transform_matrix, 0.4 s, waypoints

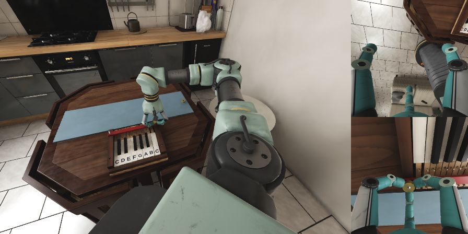R 419 -409 806, 0 0 -100, 95 31 0, 19, tips 0 -19 132, 15 8 131, -14 8 131. L 524 136 1081, 0 0 -100, 0 -100 0, 142, tips 0 82 147, 71 -41 147, -71 -41 147. Base. Head -56 43. Camera 72 -70 1293, 41 -61 -68, -83 -56 0
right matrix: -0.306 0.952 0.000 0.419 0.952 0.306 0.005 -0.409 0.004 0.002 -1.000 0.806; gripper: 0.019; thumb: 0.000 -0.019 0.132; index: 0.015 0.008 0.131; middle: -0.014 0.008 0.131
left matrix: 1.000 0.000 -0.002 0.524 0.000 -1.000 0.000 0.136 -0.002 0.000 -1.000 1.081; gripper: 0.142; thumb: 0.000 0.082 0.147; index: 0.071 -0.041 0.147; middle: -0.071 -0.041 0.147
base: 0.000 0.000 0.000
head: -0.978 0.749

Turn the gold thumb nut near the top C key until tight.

right matrix: -0.434 0.901 0.003 0.419 0.901 0.434 -0.001 -0.409 -0.002 0.003 -1.000 0.808; thumb: 0.000 -0.020 0.132; index: 0.016 0.008 0.131; middle: -0.015 0.008 0.131
left matrix: 1.000 0.000 -0.002 0.524 0.000 -1.000 -0.001 0.136 -0.002 0.001 -1.000 1.081
